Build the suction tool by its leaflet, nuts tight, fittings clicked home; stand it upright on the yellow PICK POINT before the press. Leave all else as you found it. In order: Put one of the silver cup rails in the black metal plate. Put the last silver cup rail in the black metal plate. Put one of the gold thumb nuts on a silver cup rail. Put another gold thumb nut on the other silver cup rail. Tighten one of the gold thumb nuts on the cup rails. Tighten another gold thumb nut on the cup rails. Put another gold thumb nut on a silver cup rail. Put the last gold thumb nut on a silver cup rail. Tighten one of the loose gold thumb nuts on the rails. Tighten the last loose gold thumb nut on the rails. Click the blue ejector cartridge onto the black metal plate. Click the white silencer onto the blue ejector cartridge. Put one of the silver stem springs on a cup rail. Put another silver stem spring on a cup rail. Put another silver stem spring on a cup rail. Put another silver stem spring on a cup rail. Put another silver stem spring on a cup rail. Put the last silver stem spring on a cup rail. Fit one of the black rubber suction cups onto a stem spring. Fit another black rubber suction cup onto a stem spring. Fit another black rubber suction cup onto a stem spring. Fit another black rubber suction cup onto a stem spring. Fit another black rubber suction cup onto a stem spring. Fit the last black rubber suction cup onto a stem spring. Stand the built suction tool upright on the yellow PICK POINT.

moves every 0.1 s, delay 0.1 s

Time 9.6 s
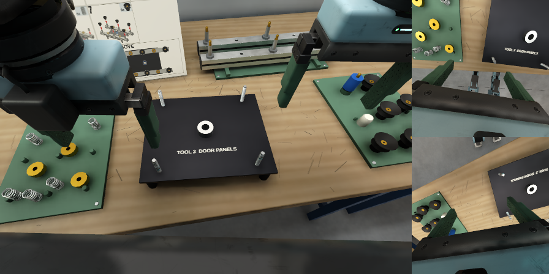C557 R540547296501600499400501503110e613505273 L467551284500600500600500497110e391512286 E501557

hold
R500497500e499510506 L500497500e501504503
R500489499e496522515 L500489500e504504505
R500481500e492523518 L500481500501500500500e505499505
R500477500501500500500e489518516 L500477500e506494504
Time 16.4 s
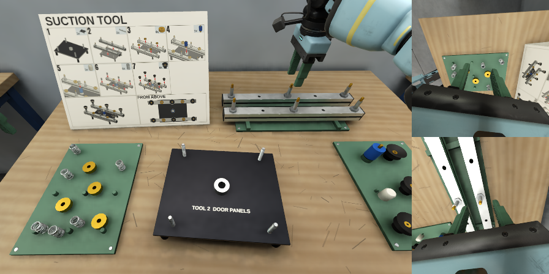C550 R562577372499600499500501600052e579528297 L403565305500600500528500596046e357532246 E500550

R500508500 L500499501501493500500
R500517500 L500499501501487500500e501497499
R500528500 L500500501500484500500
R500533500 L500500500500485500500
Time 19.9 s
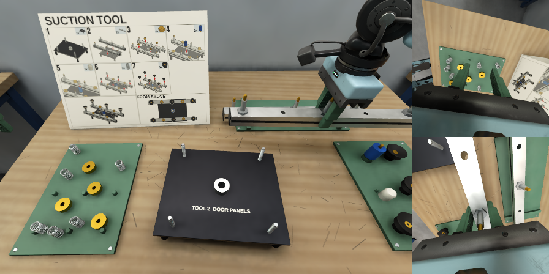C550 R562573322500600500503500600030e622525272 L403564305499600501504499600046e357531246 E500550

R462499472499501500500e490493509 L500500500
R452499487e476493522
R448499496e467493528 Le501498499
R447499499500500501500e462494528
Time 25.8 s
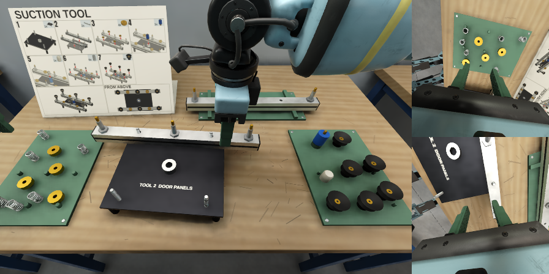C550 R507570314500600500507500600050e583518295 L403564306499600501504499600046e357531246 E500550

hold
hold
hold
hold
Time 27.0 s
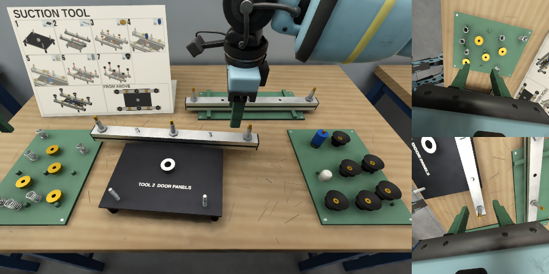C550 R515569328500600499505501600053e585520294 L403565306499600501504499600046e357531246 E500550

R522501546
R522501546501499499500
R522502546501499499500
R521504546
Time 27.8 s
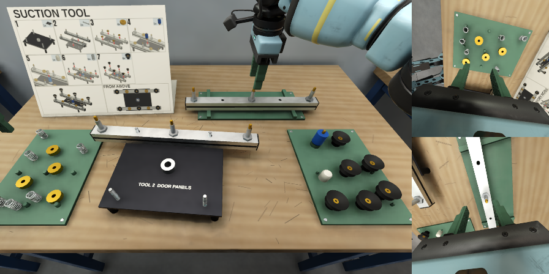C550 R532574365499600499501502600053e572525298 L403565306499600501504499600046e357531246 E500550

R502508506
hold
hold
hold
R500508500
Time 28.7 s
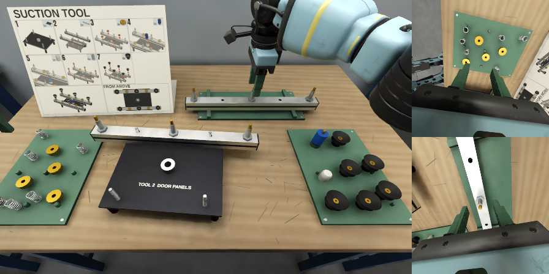C550 R533584368499600499500501600053e569531299 L403565306499600501504499600046e357531246 E500550

R500528500
R500521500
R500515500
R499508500
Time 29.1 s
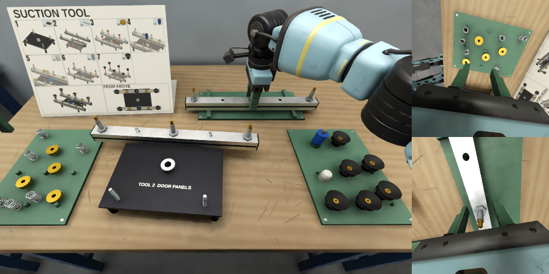C550 R533596367499600499500501600053e570538299 L403565306499600501504499600046e357531246 E500550

hold
hold
R500500500500500500460
R500500500500500500460
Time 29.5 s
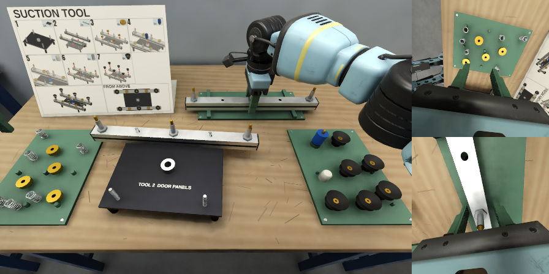C550 R532598367499600499500501600053e569538299 L403565306499600501504499600046e357531246 E500550

R500500500500500500460
R500500500500500500470
hold
hold
R500489500
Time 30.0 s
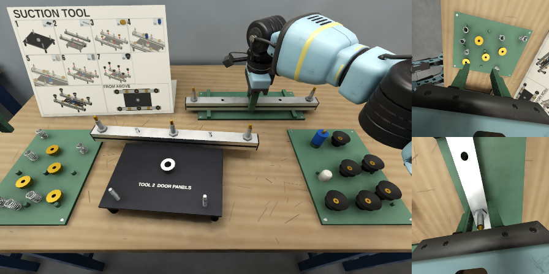C550 R532598367499600499500501600030e569538299 L403565306499600501504499600046e357531246 E500550

R500477500
R498463498
R496456494500501500500
R490453486
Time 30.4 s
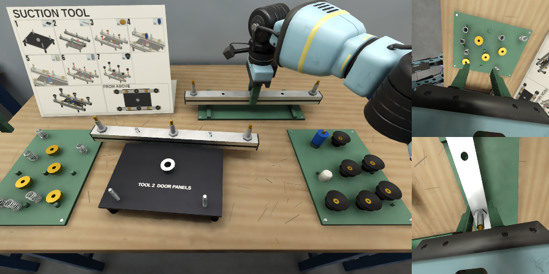C550 R532587367499600499500501600030e570532299 L403564306499600501504499600046e357531246 E500550

R484456478500501500500e510472496
R478466469
R473475462499501500500
R471486458499501500500
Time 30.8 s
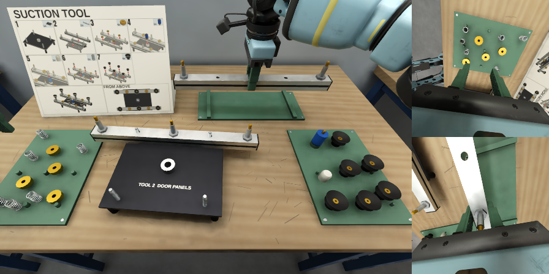C550 R526572358500600500502500600030e574524297 L403565306499600501504499600046e357531246 E500550

R469492457
R468497456
R468498456499501500500
R467499455
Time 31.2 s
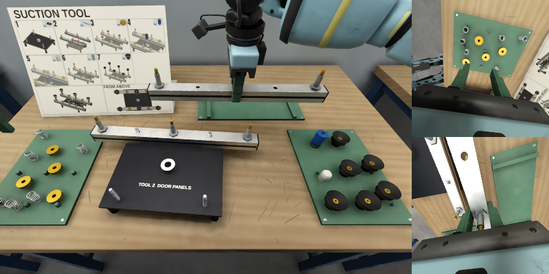C550 R513568340500600500503500600030e577520296 L403565306499600501504499600046e357531246 E500550

R468499456
R468499456500500501500e489493500
R468499456e485491500
R469499456500501500500
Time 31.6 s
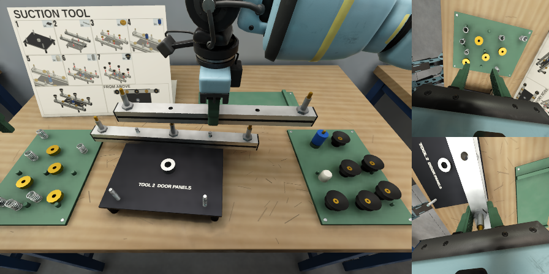C550 R498568318500600500505500600030e572517296 L403565306499600501504499600046e357531246 E500550

R468499457
R468502457
R469504457499500500500
R472508460
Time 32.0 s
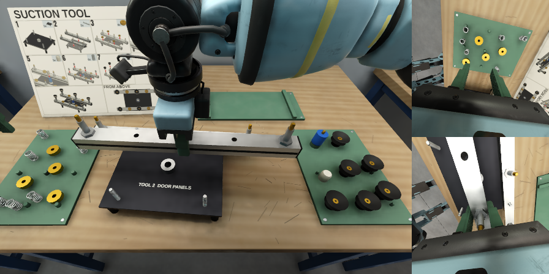C550 R486569302501600500506500600030e564516297 L403565306499600501504499600046e357531246 E500550

R475512465
R483515476500501501500
R491515487
R497509495
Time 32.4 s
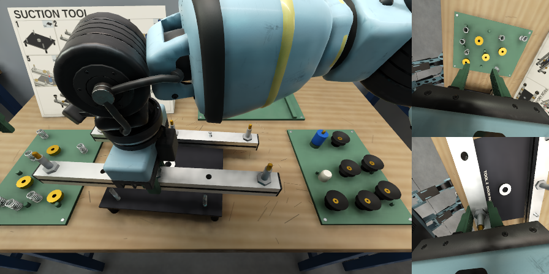C550 R476574288501600500507500600030e554517297 L403565306499600501504499600046e357531246 E500550

hold
hold
R500504500
R499509500
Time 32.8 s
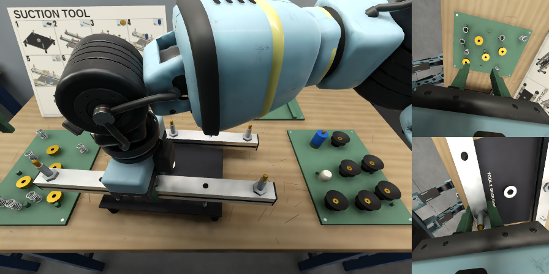C550 R475577286500600500507500600030e553518297 L403565306499600501504499600046e357531246 E500550

R499511499
R500509499
hold
R500500500
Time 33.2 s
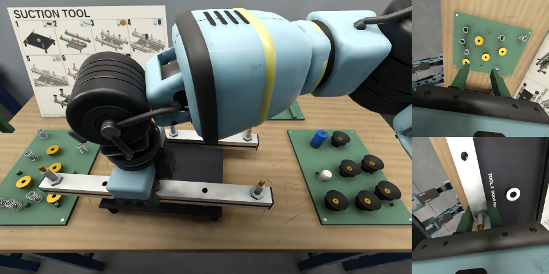C550 R475581286500600500508500600030e552521297 L403565306499600501504499600046e357531246 E500550

hold
hold
R500508500e500500500 L490504497500498500500
R500516500 L480510494500495500500
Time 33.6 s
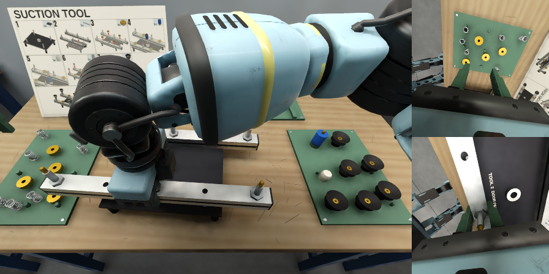C550 R475582286500600500507500600030e552521297 L402565306499600501504499600046e357531246 E500550

R500517499 L476525493500493500500
R500513499 L478539494500493500500
R500511500 L485546495500493500500
R500509500500500500520 L492545497500494500500
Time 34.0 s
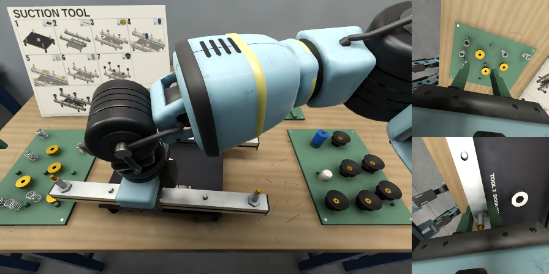C550 R475589286500600500508500600030e552523298 L393577303499600500494500600046e355535238 E500550

R500504500 L496536498500496500500
R501499500500500500511 L498524499
R501489500500499500500 L500512500
R501478500500497500500 L501504500
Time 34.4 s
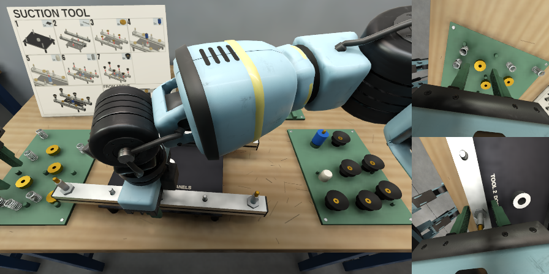C550 R475590286500600500508500600046e552524298 L391591302499600500489500599046e354538235 E500550

R505465501500491500500
R512458502499486499500
R523460504500483499500
R533466504500482500500
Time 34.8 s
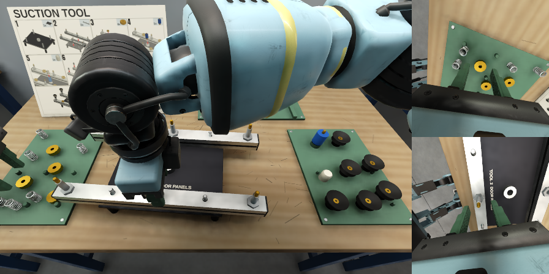C550 R479575287500600499492501600046e555518297 L392592302499600500489500599046e354538235 E500550

R543475506500482500500
R550484507500483500500
R553492507499485499500
R553497507499486499500e552506490
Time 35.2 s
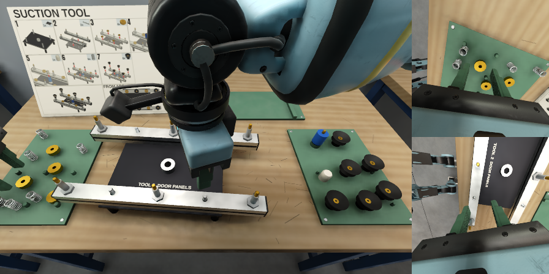C550 R501565290500600500464500593046e579516295 L391591303499600500489500599046e354538234 E500550

R553500508500486499500e552506486
R554501508500486500500e552509482
R554501507500486500500
R554500507500486499500
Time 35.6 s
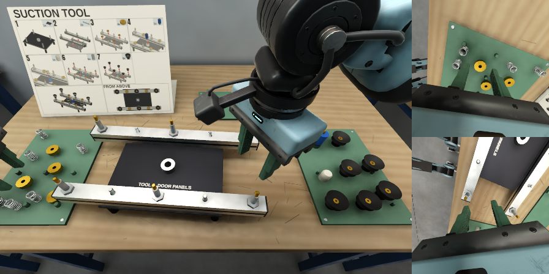C550 R521565293500600500447500585046e596518290 L392591303499600500489500599046e354538234 E500550

R554500508500486499500
R553500508500486499500
R553500508500486499500e539508467
R554500508500485499500
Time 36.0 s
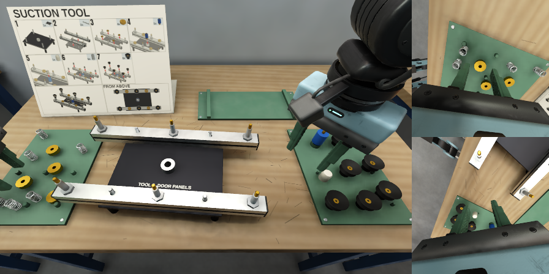C550 R544564296500600500431500572046e616524278 L392591303499600500489500599046e354538234 E500550

R554500507500485500500
R553501507500486500500
R553500508500486499500
R553500508500486499500
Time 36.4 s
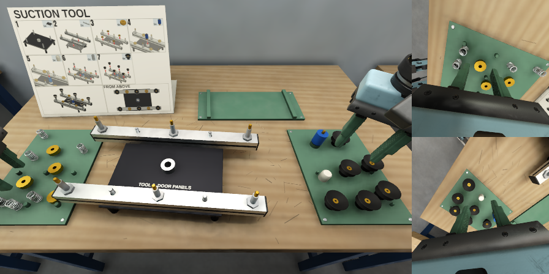C550 R570565300500600500415500553046e633530258 L391592303499600500489500599046e354538235 E500550

R551499508500486499500
R546500507500487499500
R536500505500490500500
R525500503500493500500
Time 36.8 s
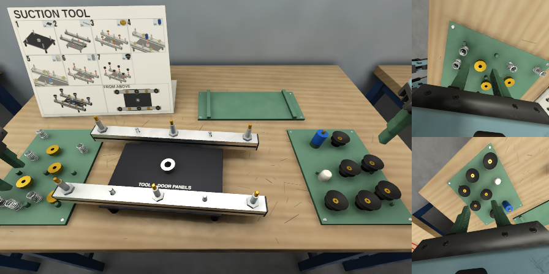C550 R588565303500600499408500538046e638532249 L391592303499600500489500599046e354538235 E500550

R513500502
hold
hold
hold
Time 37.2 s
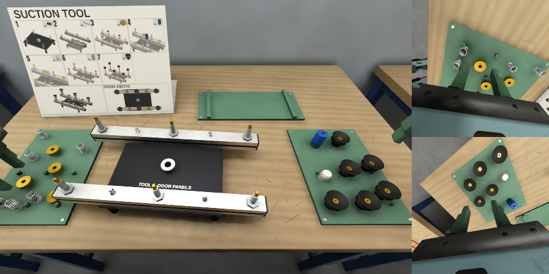C550 R593565304499600499406500534046e639533245 L392592303499600500489500599046e354538235 E500550

hold
R499500500500493500500 L501510500
R499500501500486500500e501497501 L502520500
R499500501500483500500 L502523500
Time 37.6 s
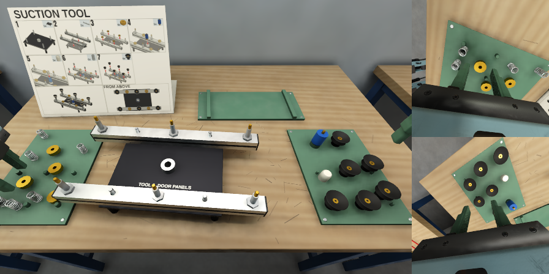C550 R593565304500600499404500527046e639533245 L392595303499600500489499599046e354538235 E500550

R500499500500484500500 L501519500500500499500
R500500499500490500500 L500511500
hold
R500500500
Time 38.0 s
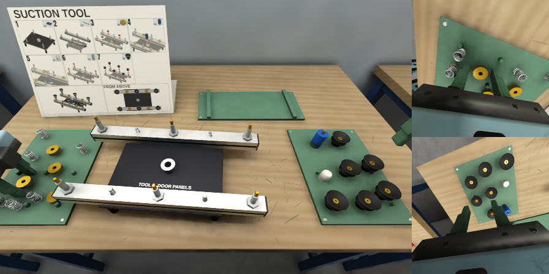C550 R593565304500600499400500509046e639532245 L392601303500600500489500599046e354539235 E500550

L500500500500500500460
L500500500500500500460
L500500500500500500461
hold
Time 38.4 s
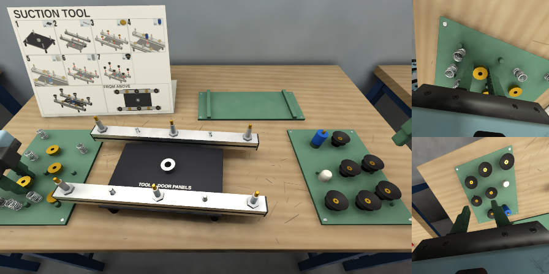C550 R593565304500600499400500509046e639532245 L392601303500600500489500599029e354539235 E500550

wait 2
L500490500
L500478500500503500500
L502469500500508500500
L504464500500513501500
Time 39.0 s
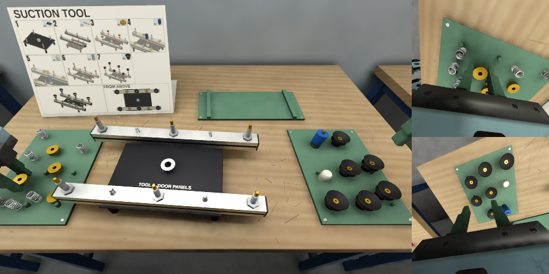C550 R593565304500600499400500509046e639532245 L392597303500600500490500600029e354539235 E500550

L508463499500517501500
L512466499499518500500
L516470498499518500500e502492511
L520474497500518500500e502491512
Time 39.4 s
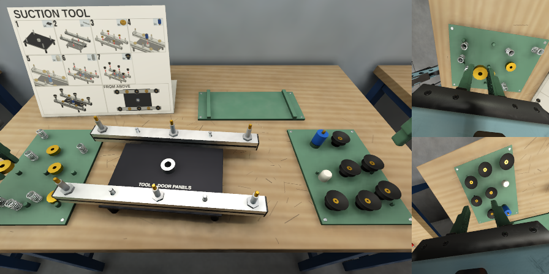C550 R593565304500600499400500509046e639532245 L396580302500600500517500599029e354536238 E500550

L525478496500518500500
L529483496500518500500
L534487495500518500500
L538491494499518500500
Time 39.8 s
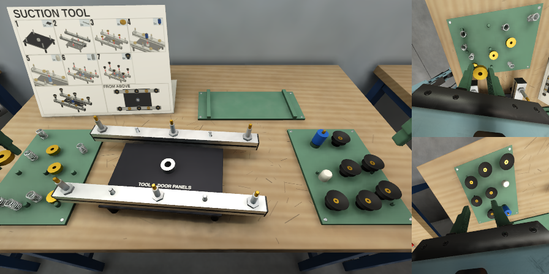C550 R593564304500600499400500509046e639532245 L406571300499600501540500592029e356533243 E500550

L542495494499518500500
L545498494500518499500e514493530
L546500493500518499500e517492531
L546500492500518500500e520492534
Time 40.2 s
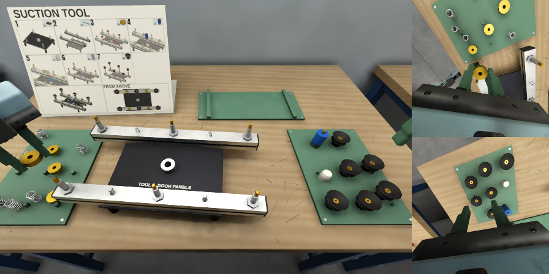C550 R593564304500600499400500509046e639532245 L424569298499600500563500578029e361531255 E500550

L547500493500517500500e524493536
L547500493500518499500e527494535
L547500493500518499500e530494535
L546500493500518499500
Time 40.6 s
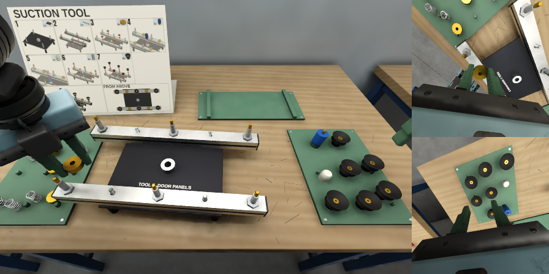C550 R593565304500600499400500509046e639532245 L444569294499600501582500558029e372528270 E500550

L546499493500518500500
L547500493500518500500
L548500493500517500500
L548501493500516499500
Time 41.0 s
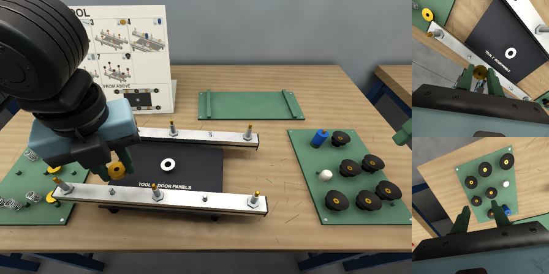C550 R593564304500600499400500509046e639532245 L464569291499600501594501534029e388525284 E500550

L549502492500517499500e548496523
L549504492500517500500e549496520
L544507494500517500500e544499516
Re500498499 L537510495500517499500
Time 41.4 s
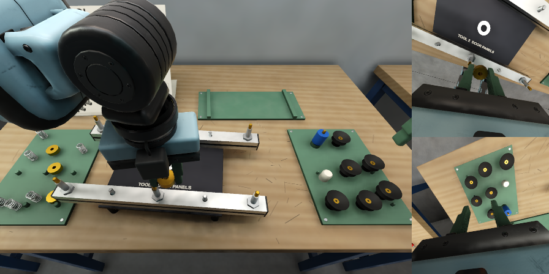C550 R593564304500600499400500509046e639532245 L485570287499600500600501509029e409524295 E500550

L526512496500517499500
L517513497500516499500
L509513498500512500500
L503508500500508500500
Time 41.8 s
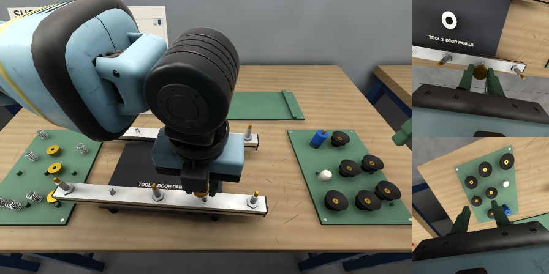C550 R593565304500600499400500509046e639532245 L498575285500600500599500484029e421526298 E500550

L501504500
hold
L500500500
hold
L499501500
L499506500
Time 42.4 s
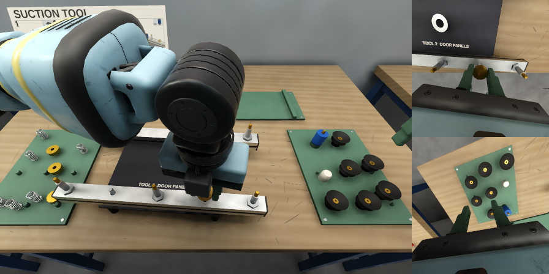C550 R593565304500600499400500509046e639532245 L499578285500600500597500477029e422528299 E500550

L500510501
L500511501
L500510500
hold
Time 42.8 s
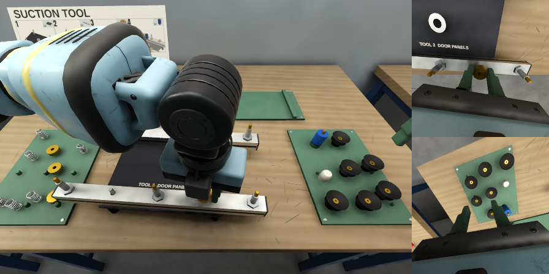C550 R593565304500600499400500509046e639532245 L498581286500600500597500477029e422530299 E500550

L500502499
hold
hold
R500500500 L500500500500500500515
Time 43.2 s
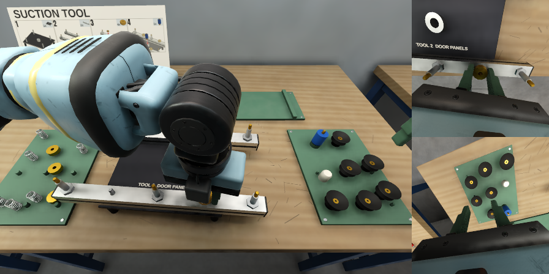C550 R593565304500600499400500509046e639532245 L499583286500600500597500477029e422531299 E500550

hold
hold
hold
L500498500
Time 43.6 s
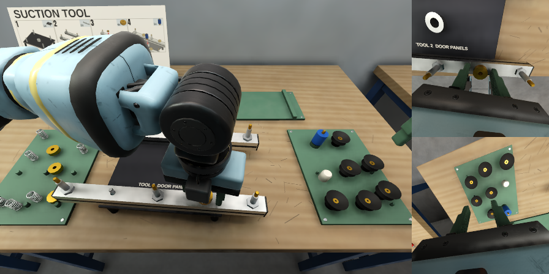C550 R593565304500600499400500509046e639532245 L499583286500600500597500477044e422531299 E500550

L500489500500499500500
L498478501500497500500
L488474505500492500503
L476476509500486500500
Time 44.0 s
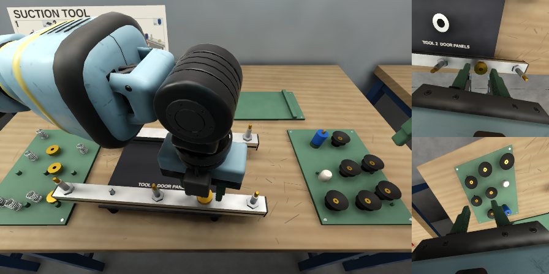C550 R593565304500600499400500509046e639532245 L498576286500600500598500480044e422528299 E500550

L463485514500484500500
L453494518500484500500
L449500520500484500500
L449501520500484500500
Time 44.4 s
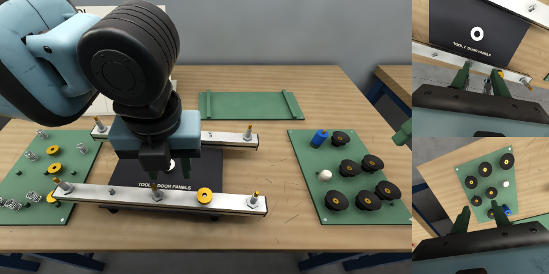C550 R593565304500600499400500509046e639532245 L481571293500600500600500504047e406526294 E500550

L449500520500484501500
L450500519500484501500
L450500520500484501500e461502472
L450500520500484500500e465502471
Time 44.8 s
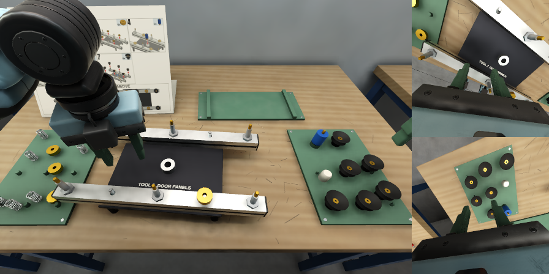C550 R593565304500600499400500509046e639532245 L456571303500600500595500531047e382529281 E500550

L449500520500484500500e469502471
L449500520500484501500
L450500520500484501500
L450500520500484501500
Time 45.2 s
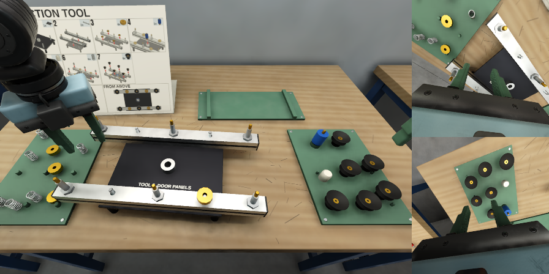C550 R593564304500600499400500509046e639532245 L437571310500600500587500550047e373530272 E500550

L449500520501484500500
L449500520501484500500
L449500519500484501500
L451502519500484501500e493500489
